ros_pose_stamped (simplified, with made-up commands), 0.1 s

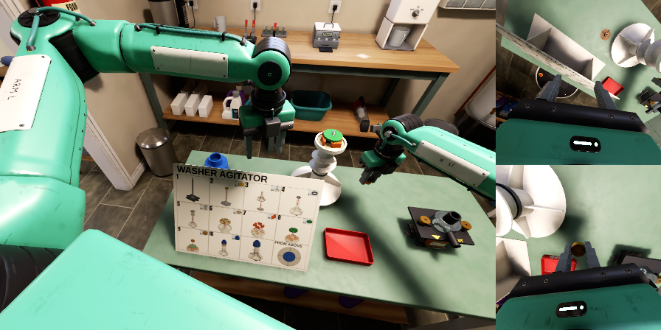R 699 -162 150, 0 0 -100, 57 -82 0, 26. L 499 147 341, -1 0 -100, 61 -79 -1, 66. Base. Camera 130 32 701, 63 27 -73, 39 -92 0
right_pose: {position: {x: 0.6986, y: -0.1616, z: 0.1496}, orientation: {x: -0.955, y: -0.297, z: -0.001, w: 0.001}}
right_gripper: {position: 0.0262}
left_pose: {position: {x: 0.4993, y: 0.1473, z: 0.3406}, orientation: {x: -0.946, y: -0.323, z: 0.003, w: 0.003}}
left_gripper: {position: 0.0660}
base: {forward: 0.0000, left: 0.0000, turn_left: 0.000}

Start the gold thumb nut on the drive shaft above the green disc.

right_pose: {position: {x: 0.6985, y: -0.1603, z: 0.2121}, orientation: {x: -0.914, y: -0.405, z: 0.000, w: 0.001}}
right_gripper: {position: 0.0000}
left_pose: {position: {x: 0.4992, y: 0.1472, z: 0.3407}, orientation: {x: -0.946, y: -0.323, z: 0.002, w: 0.003}}
base: {forward: 0.0000, left: -0.0001, turn_left: 0.000}
